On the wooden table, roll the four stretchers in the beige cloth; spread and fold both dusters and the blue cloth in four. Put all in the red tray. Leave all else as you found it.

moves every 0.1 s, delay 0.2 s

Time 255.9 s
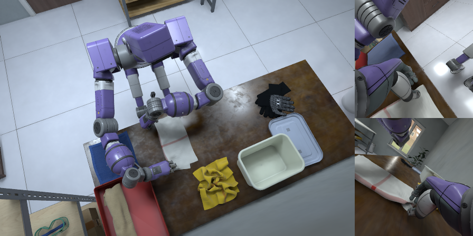C569 R487789297532594511590466529022t515528625i524565626m507565625r490540566e411764340 L467789356532594512588466532023t515472624i523434625m506434625r490460566e542753379

R492491504501514506500t500499500i500501500m500501500 L509490501496487505500t501503500i500497500m500497500
R491491506500514506500t500497500i500503500m500503500 L513490501496487505500
R490491507500515505500t500499500i499501500m500501500 L516490502496487505500t500503500i500497500m500497500
R488491508501515505500t500497500i499503500m500503500 L519490503496488505500
R486491509501514505500t500499500i500501500m500501500 L521490503496488505500t500503500i500497500m500497500
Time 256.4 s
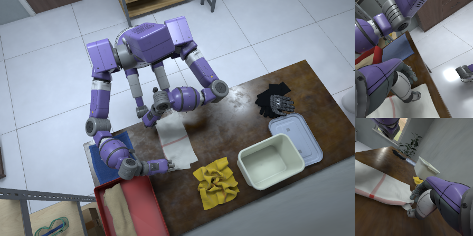C569 R483784299523597503597477503029t515525625i524569626m507569626r490540566e399766342 L472783356520598510580478555031t515476624i523430625m506430625r490460566e550753385

R485491510500514505500t500496500i500504500m500504500 L524491503496488505500
R485491511500514505500t500499500i500501500m500501500 L527491503496487505500t500503500i500498500m500497500e525496526
R484491513501514506500t500496500i500504500m500504500 L530491503497487505500i500498500
R482492513501514506500t501499500i500501500m500501500 L532490504497487505500t500503500i500497500m500498500
R481492514501514506500t501496500i500504500m500504500 L534491505496488505500m500498500
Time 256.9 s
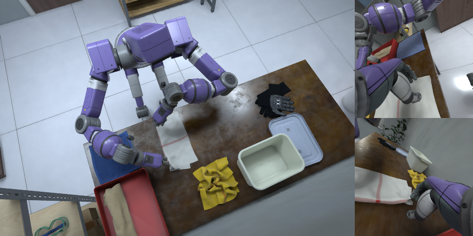C569 R475779303515599499597485480035t514522625i524572626m507572626r490540566e387764344 L483779358509599506569489572038t515480624i523427625m506426625r490460566e563752398

R481492514501514505500t500499500i500501500m500501500 L535491505496488504500t500503500i500498500m500498500
R484493512501511504500t500497500i500503500m500503500 L530493504497490503500t500502500
R488496508500508503500 L522495502498493502500
R494498504t500498500 L512498501
L504499500500499501500
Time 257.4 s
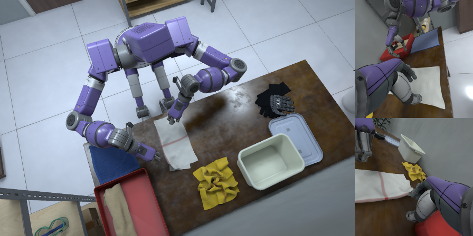C569 R465776310506600497590494457043t515518625i524576626m507576626r490540566e379761347 L500774360501600500552499585045t515483624i523424625m506423625r490460566e574751416

R500500500501500500500 L500500500
hold
R501500500i500499500m500499500 L500500498
R505501497500497502500 L502501487499497500500
R510502495500494503500t500502500i500498500 L505503473498494500500
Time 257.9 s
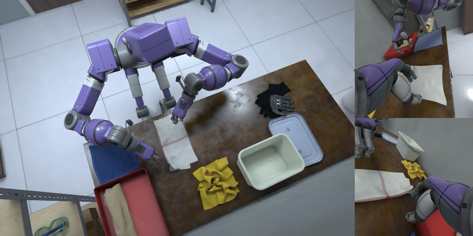C569 R465775311505600498590494456044t515517625i524577626m507577626r490540566e379761347 L501774360500600500552500586045t515483624i523423625m506423625r490460566e574751417

R516503492500491504500m500498500 L508505459497491500500
R519503490500490504500t500503500i500498500m500497500 L510505450496490500500t500499500i500499500e489505480
R521504490500489505500t500505499i500496499m500497499 L511506447496489500500i500501500e489503479
R520505490500488505500t500502500i500497500m500497500 L510506449495488500500i500499500
R519505491500488505500t500503499i500497499m500498499 L510507451495487501500i500501500m500501500
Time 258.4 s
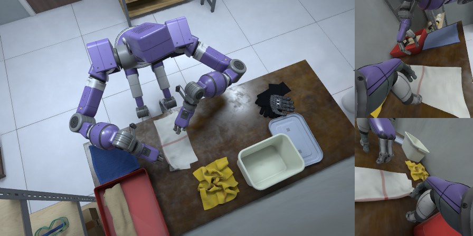C569 R472777307499600498595500469040t515520625i524574626m507574626r490540566e390759342 L505776342500600496540503592045t515483624i523423625m506423625r490460566e570753408

R518505491500488505500t500507499i500496499m500496499r500501498 L509507453495487501500
R517506492500488505500t500501500i500499500m500499500r500500501 L508507457495488500500
R515506492500488505500t500503500i500498500m500498500r500500499 L508507460495488500500i500501500
R514506493500488504500t500499501i500500501m500499501r500500501 L507507463495488500500t500496499i500501500m500502499r500500499
R514506494500489504500t500502500i500499500m500499500 L506508466495488500500t500499500m500501500
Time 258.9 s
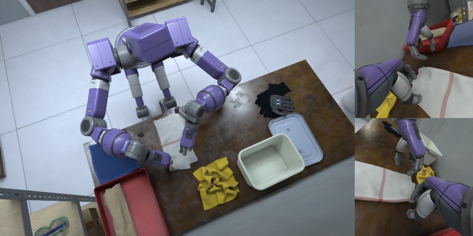C569 R482780302489599498599511492030t515525624i524570625m507570625r490540566e405756338 L510780315501599489517511598043t515482624i523424625m506424625r490460566e562756398

R512507495500489505500t500507498i500497499m500497499r500500499 L506508470495488500500t500496500i500501500m500502500e488502488
R511507496500489505500t499500500i500499500m499500500r500500501 L505508473495488501500t500501501m500500501
R510507496500488505500t500503500i500499500m500499500r500500499 L504507477495488501500r500500501
R509508497500488505500t500498501m500499501r500500501 L503509480495488500500m500499500
R507507498500489505500m500500501 L504509484495488500500
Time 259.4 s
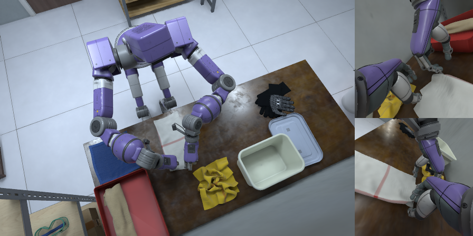C569 R487783299482598496598518511025t515528624i524568625m506568625r490540566e417752337 L513783301502598482497518598039t515480624i523425625m506426626r490460565e555758391

R506508499500489505500t501504499i500497499m500498499r500500499 L503509488495488500500
R504508500500490504500t500501500i500497500m500497500r500500501 L501509492496490500500
R503508500500493503500t500503499i500499500m500498499r500500499 L501509495497493500500m500501500
R502509500t500507499i500498500m500496499r500500498 L501509496
R502510501t500498500i500501500m500500501r500500501 L501510497500499500500
